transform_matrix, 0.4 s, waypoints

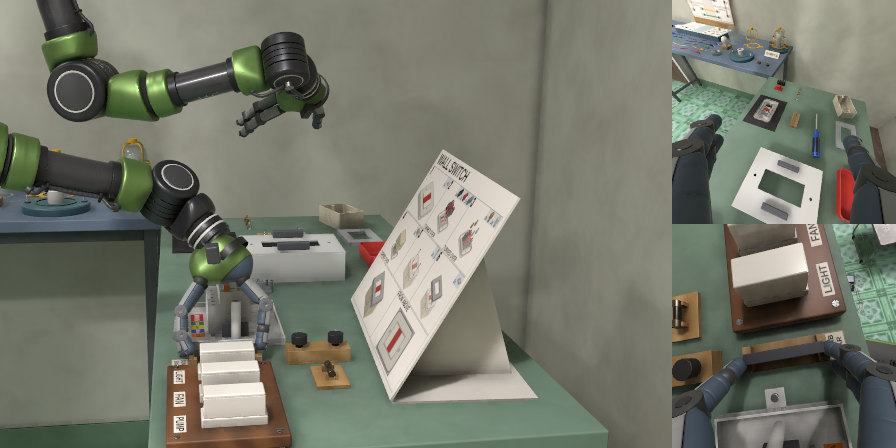R 509 -36 27, 19 -42 -89, -95 -29 -6, 87, tips 0 -50 145, 12 49 147, -12 60 146. L 464 439 282, -51 66 -55, 80 60 0, 126, tips 0 75 145, 12 -74 147, -12 -74 146. Base. Camera 888 -1170 468, -19 96 -22, 98 20 2
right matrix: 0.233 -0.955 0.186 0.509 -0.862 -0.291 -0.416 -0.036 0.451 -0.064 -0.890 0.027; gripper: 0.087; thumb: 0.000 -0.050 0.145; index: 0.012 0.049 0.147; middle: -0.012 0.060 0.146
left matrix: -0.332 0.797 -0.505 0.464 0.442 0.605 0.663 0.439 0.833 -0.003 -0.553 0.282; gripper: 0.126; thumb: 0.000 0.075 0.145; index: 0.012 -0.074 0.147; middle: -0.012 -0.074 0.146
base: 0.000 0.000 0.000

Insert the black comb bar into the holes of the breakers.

right matrix: 0.233 -0.954 0.188 0.509 -0.862 -0.292 -0.415 -0.037 0.451 -0.066 -0.890 0.042; gripper: 0.072; thumb: 0.000 -0.032 0.145; index: 0.012 0.023 0.145
left matrix: -0.333 0.797 -0.505 0.463 0.442 0.605 0.663 0.439 0.833 -0.003 -0.553 0.282; thumb: 0.000 0.074 0.146; index: 0.012 -0.074 0.146; middle: -0.012 -0.073 0.147
